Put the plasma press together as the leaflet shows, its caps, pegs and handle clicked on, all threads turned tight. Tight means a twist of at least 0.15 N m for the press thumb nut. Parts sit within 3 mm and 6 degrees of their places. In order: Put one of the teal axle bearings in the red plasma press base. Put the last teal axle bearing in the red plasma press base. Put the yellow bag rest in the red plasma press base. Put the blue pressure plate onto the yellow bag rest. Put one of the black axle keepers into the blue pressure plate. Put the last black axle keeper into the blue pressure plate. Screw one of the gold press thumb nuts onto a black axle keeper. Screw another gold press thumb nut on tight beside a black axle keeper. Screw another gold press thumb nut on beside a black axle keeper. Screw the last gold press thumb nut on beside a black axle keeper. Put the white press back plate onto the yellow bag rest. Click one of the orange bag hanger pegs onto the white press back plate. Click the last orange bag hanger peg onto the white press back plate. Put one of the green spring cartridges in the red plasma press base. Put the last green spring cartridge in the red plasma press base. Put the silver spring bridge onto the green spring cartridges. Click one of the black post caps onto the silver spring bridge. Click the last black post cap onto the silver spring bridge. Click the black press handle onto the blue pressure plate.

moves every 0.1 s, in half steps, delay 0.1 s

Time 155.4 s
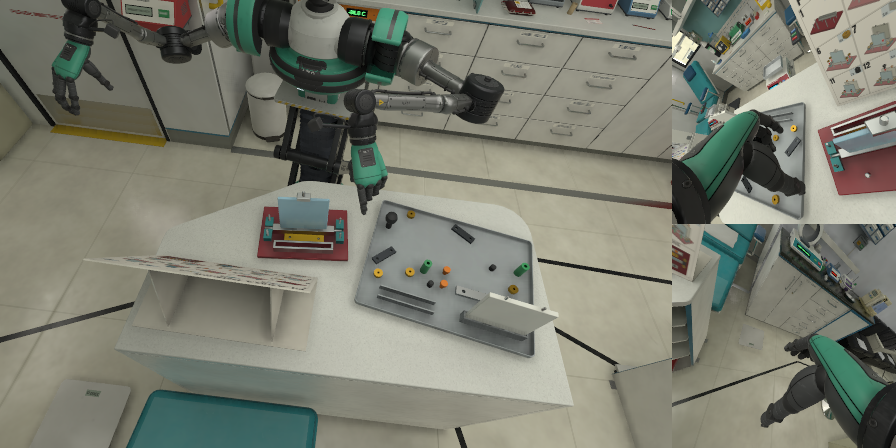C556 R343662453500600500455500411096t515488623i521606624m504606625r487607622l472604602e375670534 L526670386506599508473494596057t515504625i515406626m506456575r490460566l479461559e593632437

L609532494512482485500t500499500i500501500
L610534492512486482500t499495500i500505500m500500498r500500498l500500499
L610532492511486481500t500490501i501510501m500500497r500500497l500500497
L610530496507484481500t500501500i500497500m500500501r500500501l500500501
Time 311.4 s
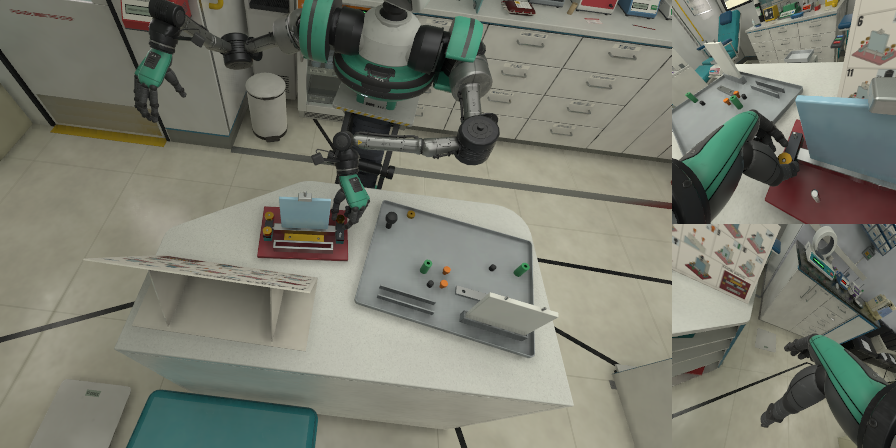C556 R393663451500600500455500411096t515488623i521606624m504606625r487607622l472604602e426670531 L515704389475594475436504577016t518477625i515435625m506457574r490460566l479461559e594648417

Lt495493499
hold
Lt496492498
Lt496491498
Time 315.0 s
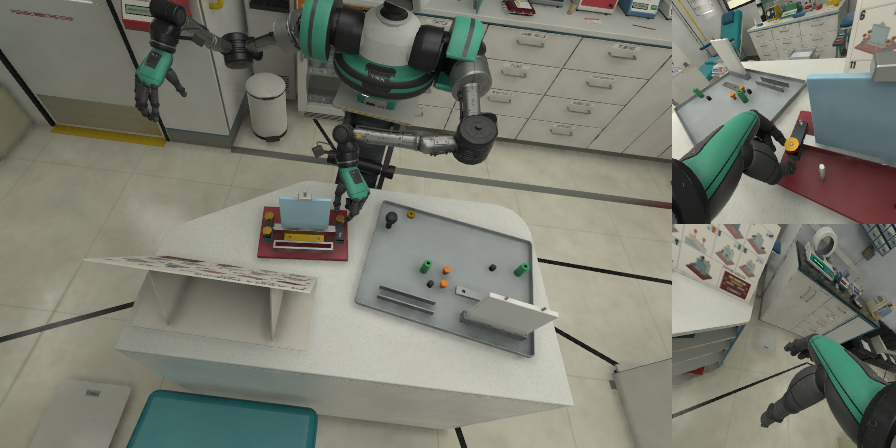C556 R394662451500600500455500411096t515488623i521606624m504606625r487607622l472604602e426670531 L515705396476594475435504576014t515473625i514431626m506457575r490460566l479461559e593648417

L474500493i501504499
L475498502i501506499
L497498488i501508499
L528500459i501509499
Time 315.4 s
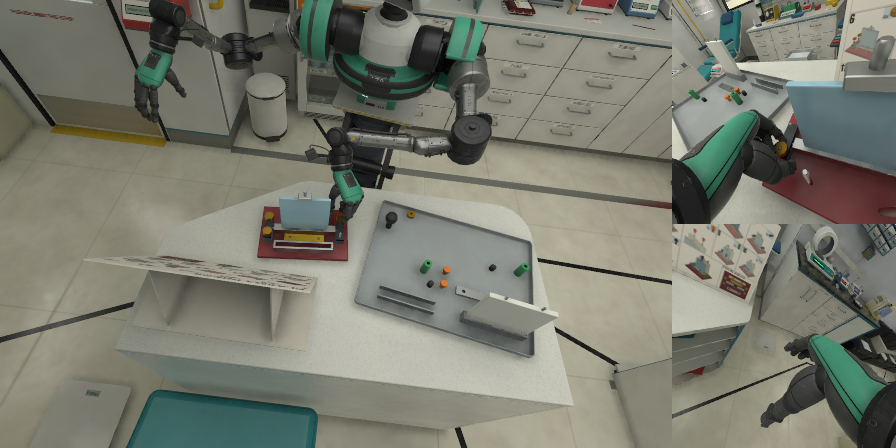C556 R393663451500600500455500411096t515488623i521606624m504606625r487607622l472604602e426670531 L510705393476594475435504576016t515473625i515428626m506457575r490460566l479461559e589648417

L535498462i500506499
L520498494i499499500
L510500515e506494498
L511500519t497494498
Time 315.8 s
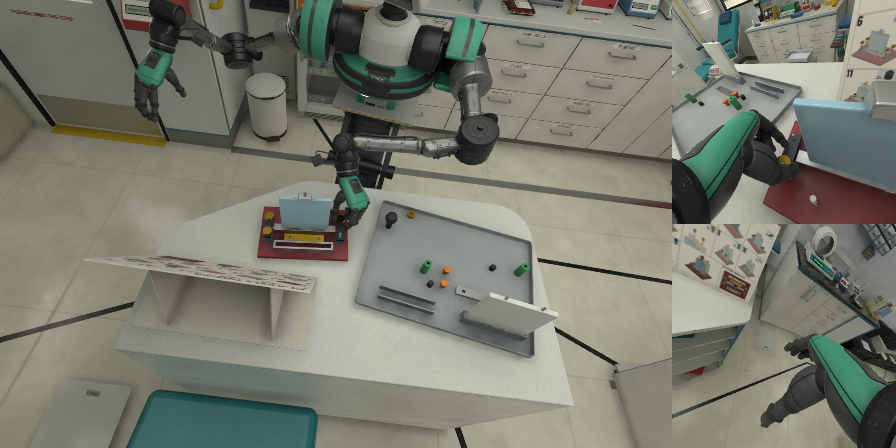C556 R393662451500600500455500411096t515488623i521606624m504606625r487607622l472604602e426670531 L515705388475594475436503577016t517478625i515436625m506457574r490460566l479461559e594648417

L518500519t496494498i500498500
L524500515t495493498
L527500508t494492498i500499500
L526500499t496491498
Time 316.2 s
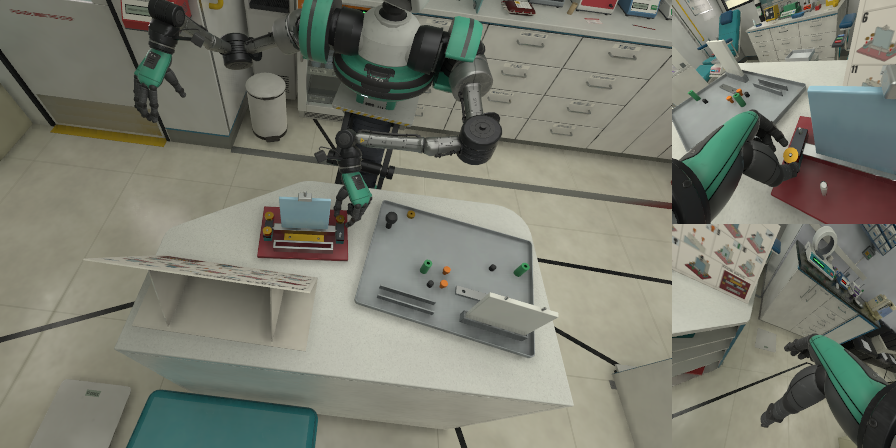C556 R393663451500600500455500411096t515488623i521606624m504606625r487607622l472604602e426670531 L517705392475594475436504577017t517478625i515434625m506457575r490460566l479461559e596647417

L504500514t498491498
L470500542t501498500
L463500539t502503501
L481500508
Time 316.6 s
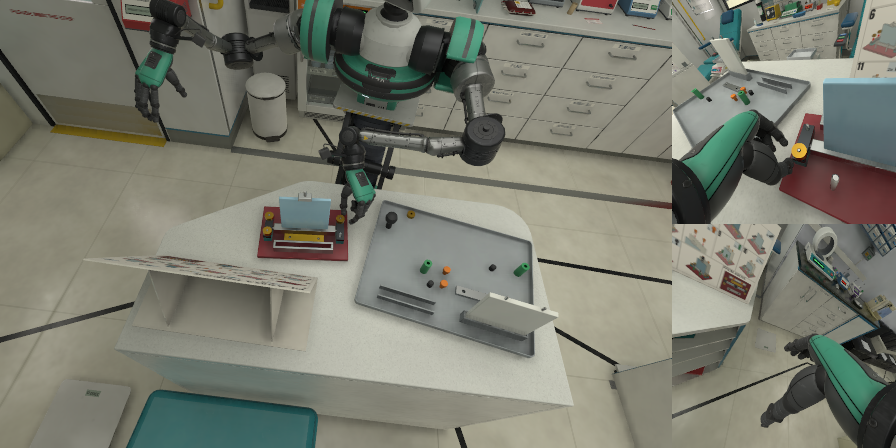C556 R394662451500600500455500411096t515488623i521606624m504606625r487607622l472604602e426670531 L518705396475594475436503577008t513469623i515433625m506457575r490460566l479461559e595648417

L494500484t502503501
L493500478e494490499
L484500479
L477498484
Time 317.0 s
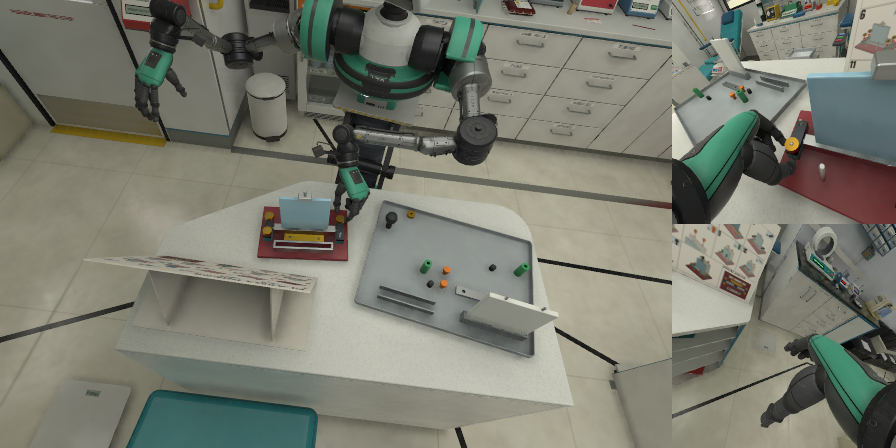C556 R394662451500600500455500411096t515488623i521606624m504606625r487607622l472604602e426670531 L515705396476594475435504576013t515473624i515432625m506457575r490460566l479461559e593648417

L474500493i501504500
L474500501
L496500486i501508499
L528500459
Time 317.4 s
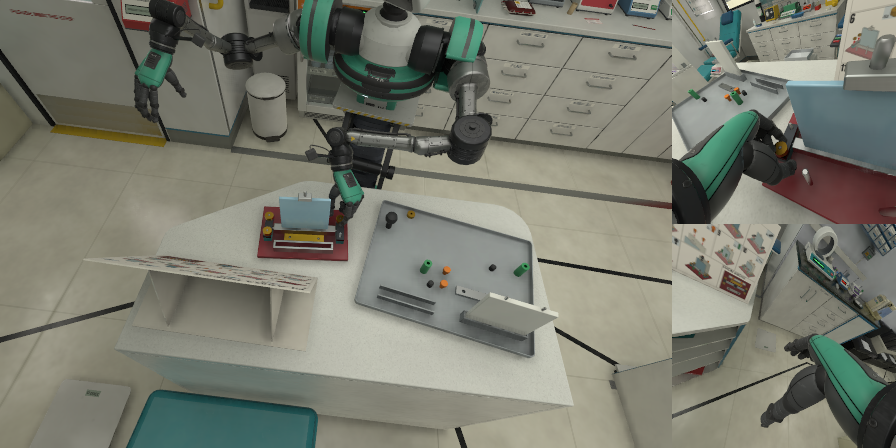C556 R393663451500600500455500411096t515488623i521606624m504606625r487607622l472604602e426670531 L511705393476594475435504576016t515473624i515428626m506457575r490460566l479461559e589648417

L536498464
L520498494i500499500
L510500515t498496499i499498500
L512500521t496494499
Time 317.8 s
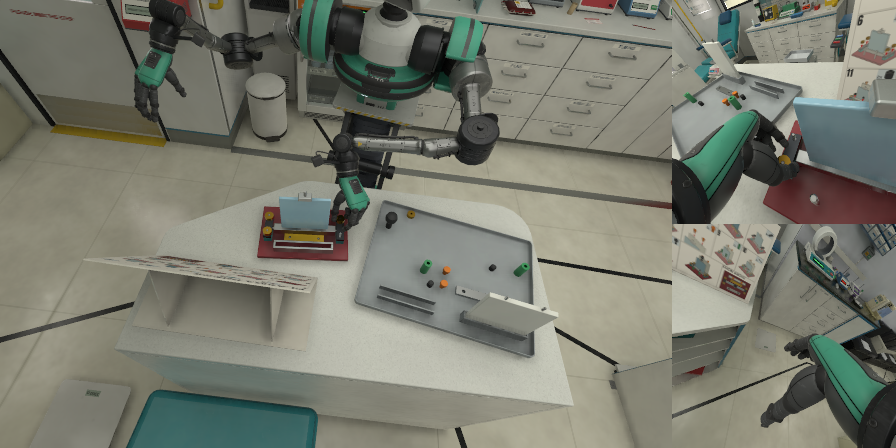C556 R393662451500600500455500411096t515488623i521606624m504606625r487607622l472604602e426670531 L515705388475594475436503577016t517478625i516436625m506457574r490460566l479461559e594648417

L518498519t495494499e512494499
L524498515t494493499
L526500507t494492498
L526502499t496491498
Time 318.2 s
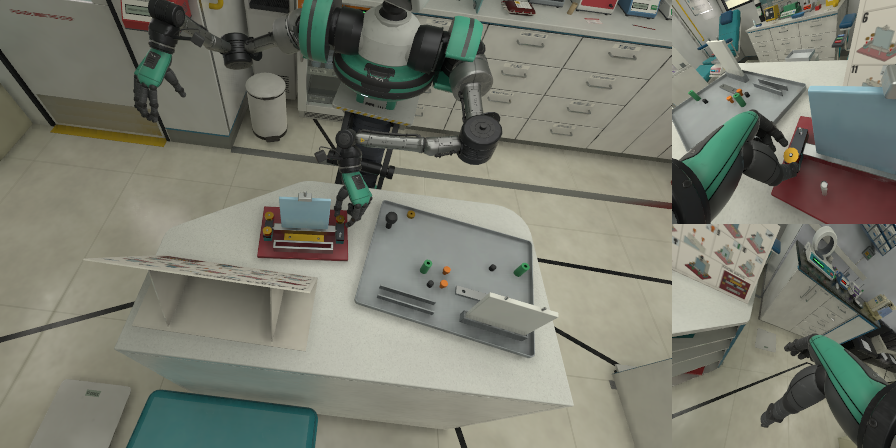C556 R393663451500600500455500411096t515488623i521606624m504606625r487607622l472604602e426670531 L517705392475594475436504577017t517478625i515434625m506457575r490460566l479461559e596647417

L504502514
L470500542t502499500
L463498539t503503501
L481498508
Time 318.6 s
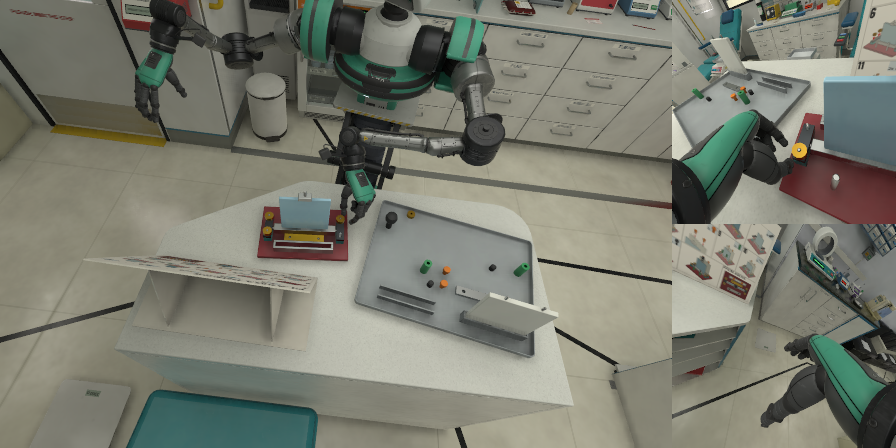C556 R394662451500600500455500411096t515488623i521606624m504606625r487607622l472604602e426670531 L519705394475594475436503577009t512469623i515434625m506457575r490460566l479461559e595648417

L494500484t501503501
L493500478e494492499
L484500479t500501500
L476500485
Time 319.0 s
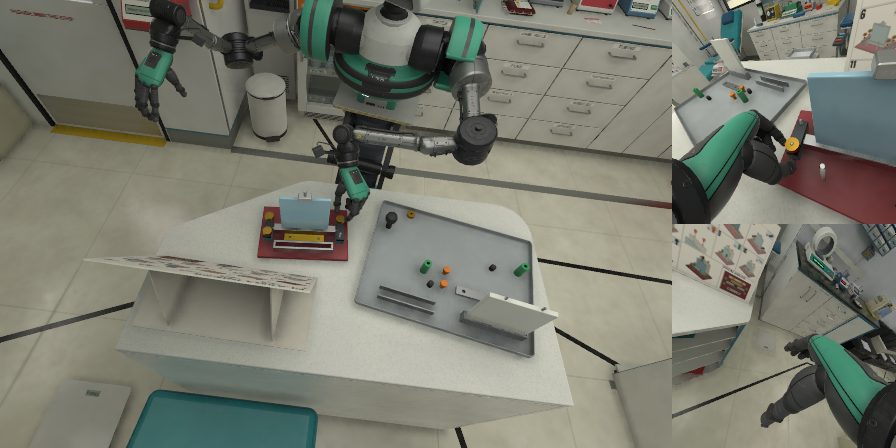C556 R394662451500600500455500411096t515488623i521606624m504606625r487607622l472604602e426670531 L515705396476594475435504576013t515473625i515432626m506457575r490460566l479461559e593648417

L474498493
L474498501i501505499
L496500486i501507499
L527500461i501509499
